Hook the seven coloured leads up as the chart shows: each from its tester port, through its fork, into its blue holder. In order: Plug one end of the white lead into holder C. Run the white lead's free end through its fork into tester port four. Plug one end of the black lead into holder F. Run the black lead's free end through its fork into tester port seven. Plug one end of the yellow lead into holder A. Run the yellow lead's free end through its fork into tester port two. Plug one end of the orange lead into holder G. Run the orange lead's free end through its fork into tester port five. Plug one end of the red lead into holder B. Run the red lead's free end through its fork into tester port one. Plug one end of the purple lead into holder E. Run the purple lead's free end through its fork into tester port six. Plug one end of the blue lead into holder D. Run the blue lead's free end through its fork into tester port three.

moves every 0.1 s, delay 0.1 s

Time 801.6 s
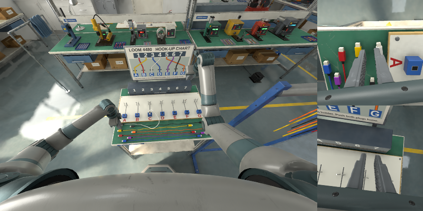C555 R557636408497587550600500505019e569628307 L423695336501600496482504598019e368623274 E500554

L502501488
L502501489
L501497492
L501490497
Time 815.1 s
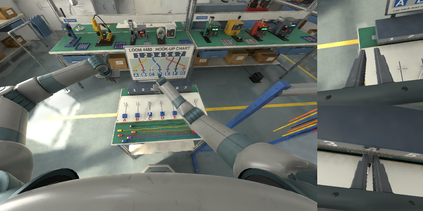C554 R503687421498588548600500505010e545622314 L422636401498587550600500506019e363577309 E500554

hold
R501498501
R501499497
hold
R501499497
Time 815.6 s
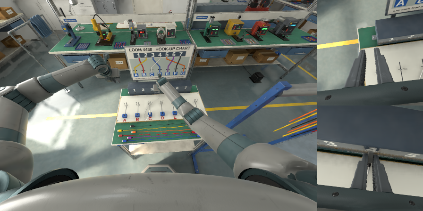C555 R504687420497587549600500505010e546622313 L422636401498587550600500506019e363577308 E500554

hold
hold
hold
hold
R501498497500500500510
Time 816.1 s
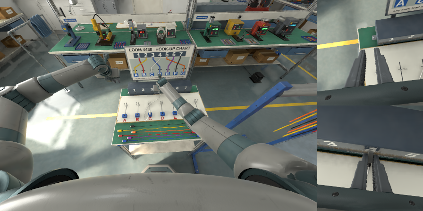C555 R504687420497587549600500506010e546623312 L422636401498587550600500506019e363577308 E500554

R501498497500500500508
hold
hold
R501494497 L507500497500502500500
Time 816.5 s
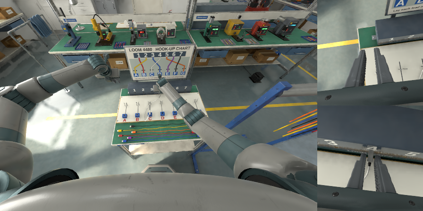C555 R504687420497587549600500506018e547624312 L422636401498587550600500506019e363577308 E500554

R501483495 L517502493501505500500
R504470491 L531505488501509499500
R509457488 L546508482502513499500e508508505
R521452486 L557510478502516498500e511510507
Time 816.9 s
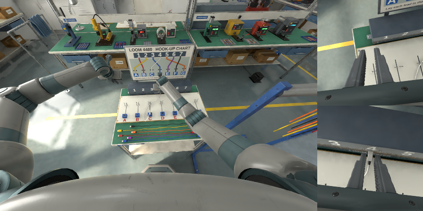C555 R505679418497587550600500505018e550625310 L431638398503586551600499497019e364579308 E500554

R535453488 L564512475503518498500e514514508
R548456490 L566513474503518498500e516516509
R555458491 L568513475503519497500e520517511
R558459492 L567513475502519497500e521517511
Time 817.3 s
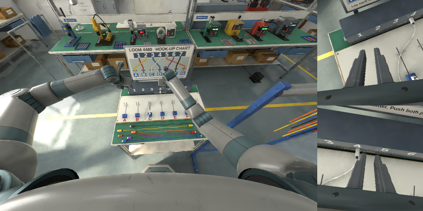C555 R518663414497587550600500506018e562626309 L452642389516584552597497475019e369584311 E500554

R558459492 L568513474502519497500e523517512
R558459492500500500500 L567512474502519497500e525517513
R558459491 L567512474503519498500e527518513
R557460492 L567513473503519498500e529518513
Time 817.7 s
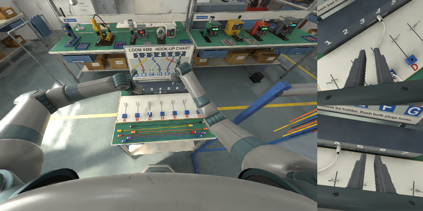C555 R535651411497587550600500506018e573625309 L472646382528583549590495457019e374588314 E500554

R555462492 L568512474503519497500e531516514
R547467493 L567513474502519497500
R536475494e526488502 L567513474502519497500
R522483496 L566513474503519497500
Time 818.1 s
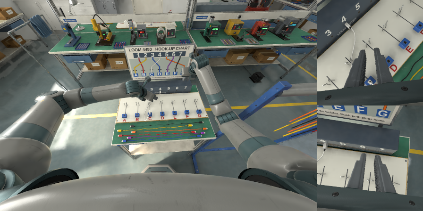C555 R553638409497587550600500506018e588621308 L498652372542580543576494435019e388595320 E500554

R511491498 L566513474503519497500
L565512474503519497500
R501498499 L566512474503519498500e543510513
L566512474503519498500e545507513
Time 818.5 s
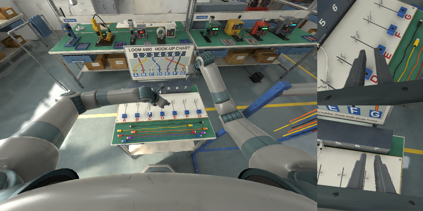C555 R556636408497587550600500506018e590620308 L521657363554577534559495419019e401600324 E500554

L566513474502519498500e545506512
L565513474502519497500e547505511
L565514475502519497500e549504510
L564517477503518497500e552503508
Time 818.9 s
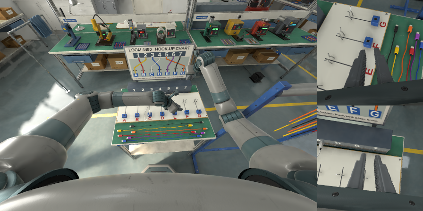C555 R556636408497587550600500506018e590620308 L544662354562575523539496408019e418602327 E500554

L562523480503518497500
L559530484503517498500
L556536489502516498500
L551539492502515498500
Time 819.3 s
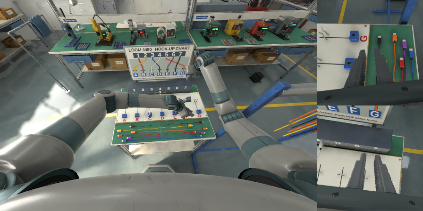C555 R556636408497587550600500506018e590620308 L565672348568573511519498402019e437604329 E500554

L547540495502514498500
L539534497502511498500
L529526499502508498500
L517516499502505499500
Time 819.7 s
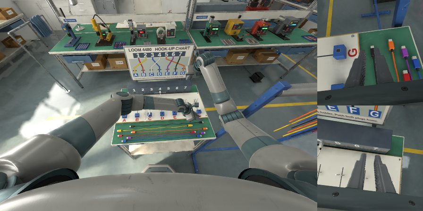C555 R556636408497587550600500505018e590620308 L578684347570571503505499400019e452605327 E500554

L507508499
hold
hold
hold
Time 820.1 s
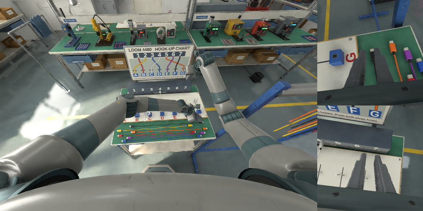C555 R556636408497587550600500506018e590620308 L582687347571571501502500400019e458606324 E500554

hold
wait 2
R497498498 L497498498
hold
hold
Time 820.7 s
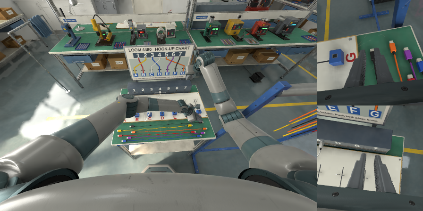C555 R556636408497587550600500506018e590620308 L581687347571571501502500400019e458606324 E500554

hold
hold
L501505496500499500500
L503511494499498499500
L505517494
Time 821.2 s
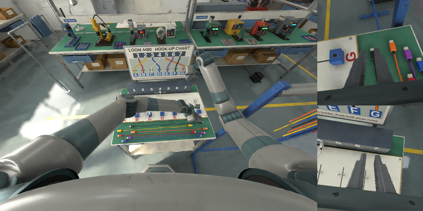C555 R556636408497587550600500506018e590620308 L582688346571571502502500400019e459608323 E500554

L505517496
L504516498500499500500e513508491
R499499499 L502514498
L501508498
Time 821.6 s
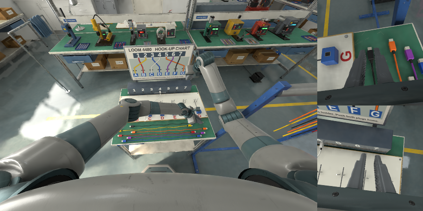C555 R556636408497587550600500506018e590620308 L583694345571570502504499400019e462611320 E500554

L500503499
L499499499501500500500
L499499499
hold
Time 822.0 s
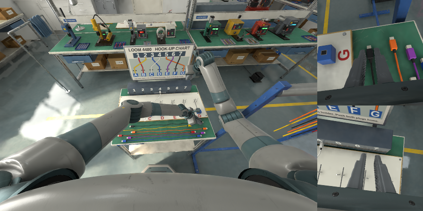C555 R556636408497587550600500506018e590620308 L584696345571570502504499400019e463611319 E500554

hold
L499498498500500500481
hold
hold
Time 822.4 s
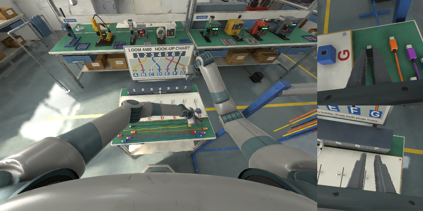C555 R556636408497587550600500506018e590620308 L584696345571571502504500400013e463611319 E500554

hold
L499492499499499500500
L499482499497497500500
L497473499493492499500
L494468499486486499500
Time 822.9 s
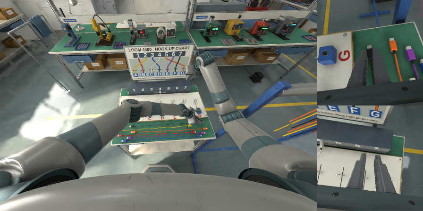C555 R556636408497587550600500506018e589620308 L584693346571571502506497400013e461609322 E500554

L492468498480480499500
L490471499477477499500
L489476498475475498500
L488479498474474498500e482503501
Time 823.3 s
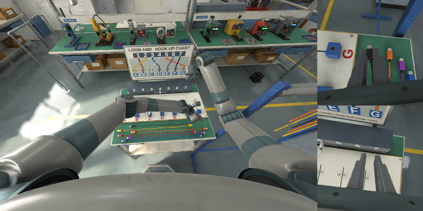C555 R556636408497587550600500506018e590620308 L582683346571571503529475407013e455607324 E500554

L488479498474474498500e483504500
L488479499474474498500e483505499
L488479498474473498500e484507498
L488479499474473498500
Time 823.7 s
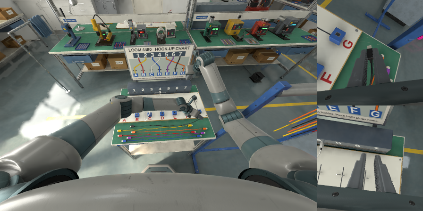C555 R556636408497587550600500506018e590620308 L578676346571571503554449433013e448609324 E500554

L488480499474473498500
L488481500474474498500
L488482502474474498500
L488483504474474498500
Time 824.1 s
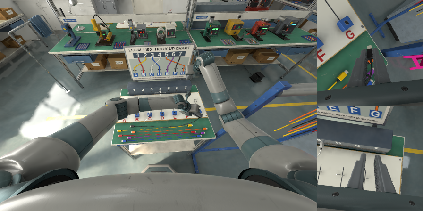C555 R556636408497587550600500506018e590620308 L574670346571570504567434467013e444612323 E500554

L487486505474474498500
L487488508474474498500
L487490509474474498500e494506495
L486492512474473499500
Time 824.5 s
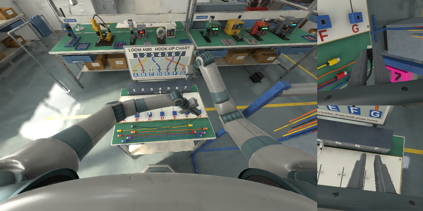C555 R556636408497587550600500506018e590620308 L570665349571570504569430516013e440616320 E500554

L486494514474473499500
L486495515474473498500
L486495516474474498500
L486496516474474498500
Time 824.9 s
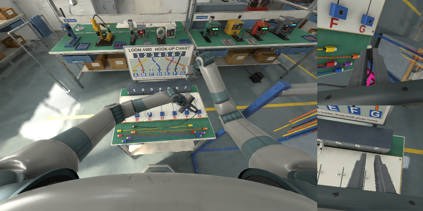C555 R556636408497587550600500506018e590620308 L565663354570571504556441558013e439619318 E500554

L486496516474474498500
L486496516474473498500e499504497
L486498516475473498500
L487503516475474498500
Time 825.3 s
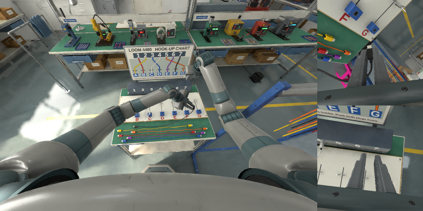C555 R556636408497587550600500506018e590620308 L561662359570571504536460585013e439620317 E500554

L489515514476476498500
L492530512479478499500
L494537509483482499500
L496535506487486499500
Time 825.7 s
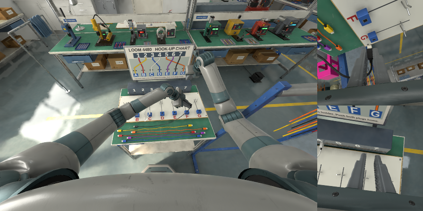C555 R556636408497587550600500506018e590620308 L558669365570571504505490599013e441625313 E500554

L498524504492491499500
L498513501496495500500
hold
hold
